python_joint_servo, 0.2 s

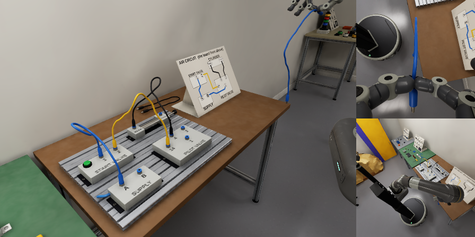R joints 80 41 0 37 -53 159 -110, 230 -565 491, 21 31 -93, 82 -57 -1, 0, tips 0 -14 158, 30 95 176, 0 7 161, -30 95 176. Torso joints 780. Base. Camera 348 615 590, 34 -80 -50, -92 -38 -1
arm.servo_j([1.397, 0.717, -0.003, 0.654, -0.927, 2.779, -1.914])
arm.gripper.move(0.000)
arm.move_thumb(0.000, -0.014, 0.158)
arm.move_index(0.030, 0.095, 0.176)
arm.move_middle(0.000, 0.007, 0.161)
arm.move_ring(-0.030, 0.095, 0.176)
torso.move(0.780)
base.move(0.000, 0.000, 0.000)

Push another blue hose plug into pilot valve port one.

arm.move_thumb(0.000, 0.001, 0.149)
arm.move_middle(0.000, -0.017, 0.144)
base.move(-0.009, 0.000, 0.000)
